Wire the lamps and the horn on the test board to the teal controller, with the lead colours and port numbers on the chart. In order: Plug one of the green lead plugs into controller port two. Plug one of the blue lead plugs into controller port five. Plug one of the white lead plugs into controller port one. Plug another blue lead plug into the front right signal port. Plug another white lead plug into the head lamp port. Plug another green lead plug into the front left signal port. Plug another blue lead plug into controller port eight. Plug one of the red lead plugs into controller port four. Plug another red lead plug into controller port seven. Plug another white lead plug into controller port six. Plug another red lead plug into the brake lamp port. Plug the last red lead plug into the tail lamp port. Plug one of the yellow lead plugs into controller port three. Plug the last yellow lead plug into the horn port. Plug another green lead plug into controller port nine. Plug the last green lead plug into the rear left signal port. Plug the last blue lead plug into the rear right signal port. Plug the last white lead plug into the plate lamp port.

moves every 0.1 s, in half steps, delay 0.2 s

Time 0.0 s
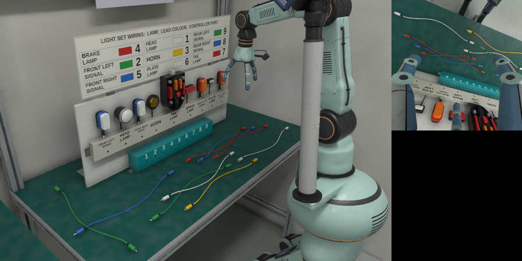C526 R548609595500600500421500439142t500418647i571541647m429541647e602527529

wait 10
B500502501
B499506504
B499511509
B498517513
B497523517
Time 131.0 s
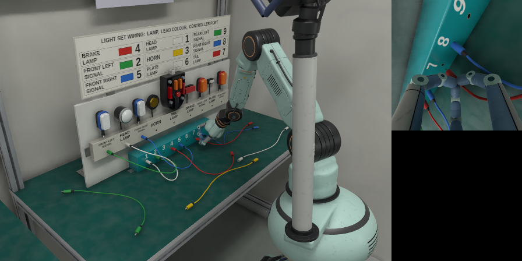C526 R506684599447577535559563449002t500492630i509503634m491502634e552559540

R496498505504502501500
R494498508510506500500
R492500506508506499500
R492500506
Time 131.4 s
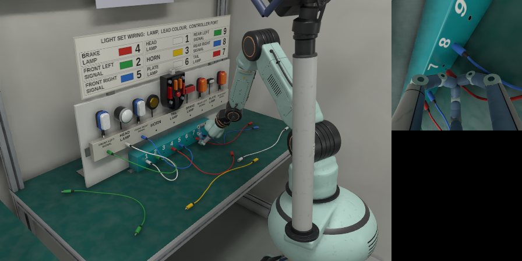C526 R506684600447576537558564450002t500492630i509503634m491502634e552559539

R494500508
R492500506
R491500508
R490500510t500502499i490496493m510496493
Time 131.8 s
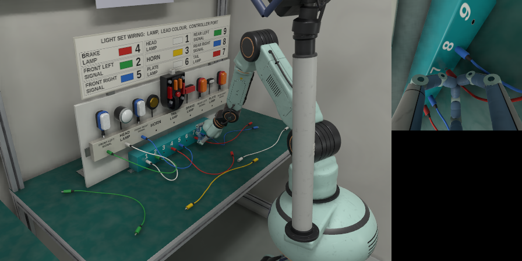C526 R504684602448576540557565451002t500492630i509503634m491503634e551559539

R487500510t500503499i489496492m511495492
R485500511t500503498i488495491m512495491
R484498513
R483498514
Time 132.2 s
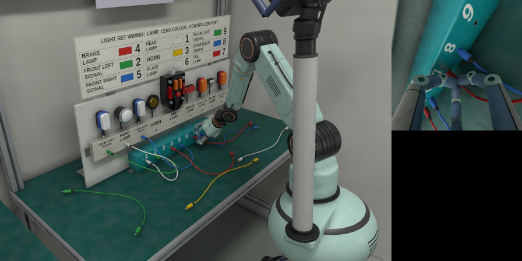C526 R503684603449576540557565450002t500493630i509504634m491504634e550560539

R479500516t500502499i488494492
R482502516
R499500502500500500500m513493492
hold
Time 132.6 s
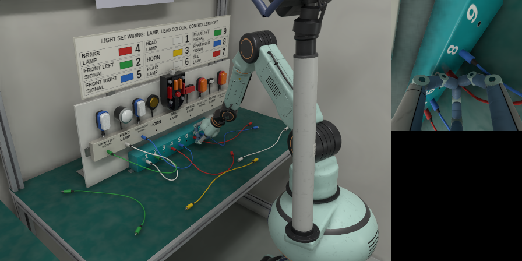C526 R502684603449576540558565450002t500494629i509506633m490506633e550561540

hold
hold
hold
hold
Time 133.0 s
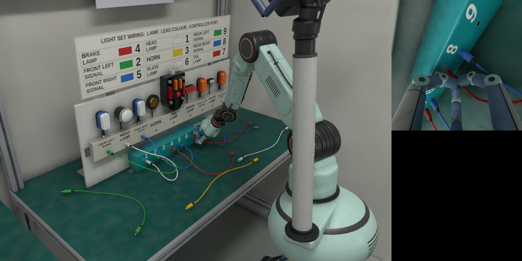C526 R502684603449576540558565450001t500494629i509504633m491504634e550560540

R501498498502500501500
R507498495
R507500495
hold
Rt500504498m513495491
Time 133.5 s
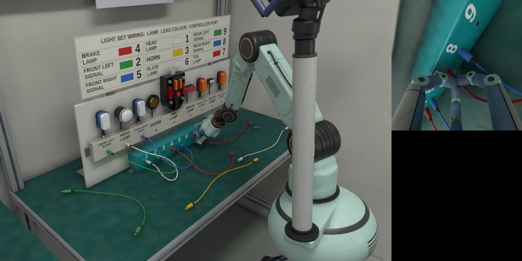C526 R503684603448576540557565451001t500493630i509503634m491503634e550560539

hold
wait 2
R505498497t500502498i490497492m511496491
R508498494t500496500i497501495m503501495
R512500489t500490502i506506498m494506497
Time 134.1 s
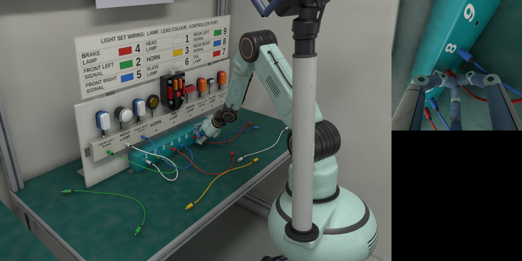C526 R503684603448576540557565451001t500492630i509503634m491502634e550560539

R513498487t500488502i509508499m491508499
R515496489t500491502i511508501m490507501
R515494489i506504501
R517482486
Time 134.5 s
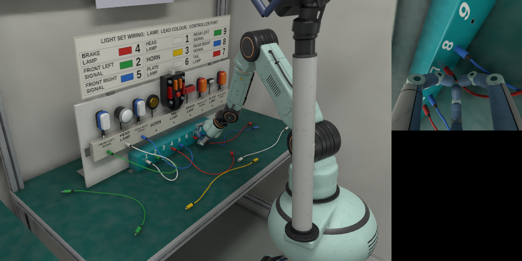C526 R505684601448576540557565451012t500484632i512506631m488506631e551559539

R525468482500498500500
R549464473503490497500
R566464467505480494500
R576472467506464492500
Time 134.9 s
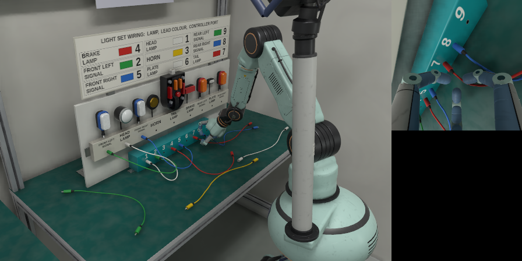C526 R509680598448576540558566451025t500480632i518510632m482510633e554554536

R578484471509450492500
R574492476510442490500
R569498477508440491500
R565500478506438492500
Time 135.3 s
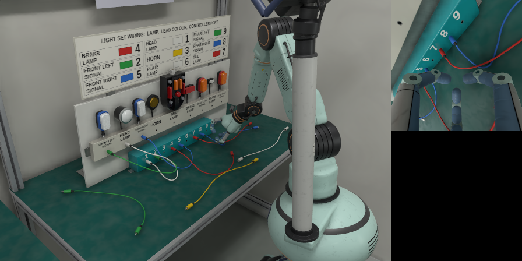C526 R525674590443576531571564471025t500480632i518510632m482510633e565548533

R559502482505440491500
R555506483503440490500
R552506484503440490500
R548508486502440488500
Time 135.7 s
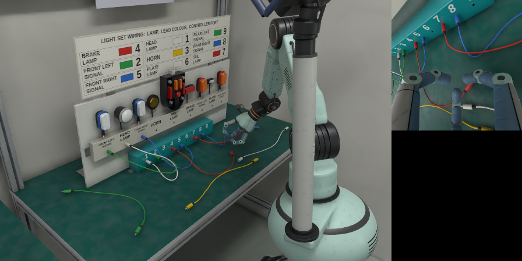C526 R539673585439579508579560510025t500480632i518510632m482510633e573548537

R546510486500440487500
R541514485497442487500
R540516484496446486500
R534524484493456486500
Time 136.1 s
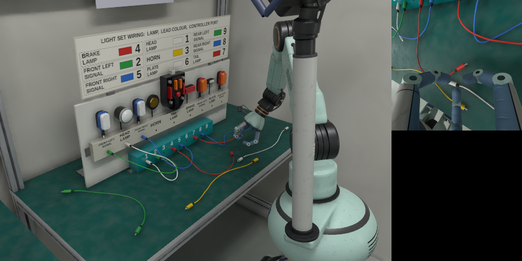C526 R551675581448584484571553546025t500480632i518510632m482510633e577551541

R528530485490464490500
R516530487492480494500
R506528489493494496500
R502516494
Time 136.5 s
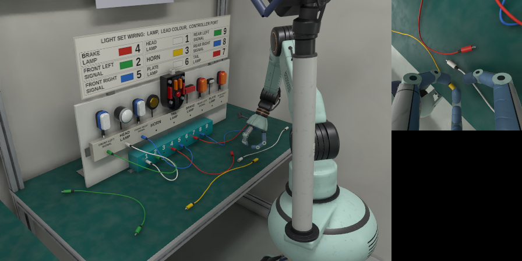C526 R559680577465586464556550566025t500480632i518510632m482510633e576557546

hold
R499500502
hold
R497502500
R485504493
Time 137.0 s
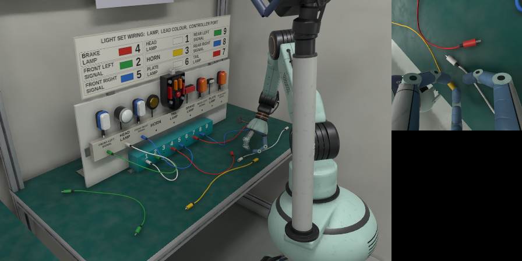C526 R560684575467586460555552566025t500480632i518510632m482510633e576560549

R473510485500502500500
R466516482500504500500
R466522482500504500500
R473524488
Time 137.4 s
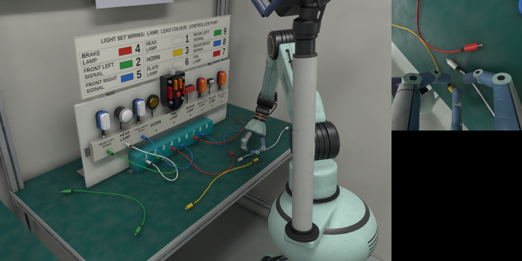C526 R557685574467586461555552565025t500480632i518510632m482510633e574560549

R485524493500502500500t500506500i496498500m504498500
R494518495
R498512499i496498500m504498500
R500506500t500504500i496497500m504497500
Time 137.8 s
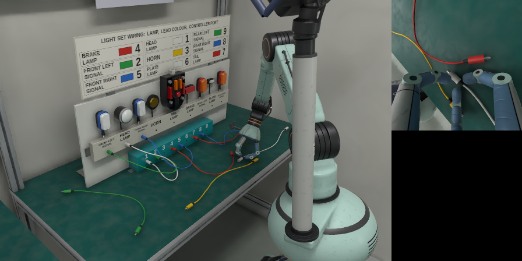C526 R551689571466586461557551564025t500480632i518510632m482510633e571562550

Rt500499500i496498500m504497500
Ri496498500m504497500
R500506500i496498500m500500499
Ri496497500m500501499
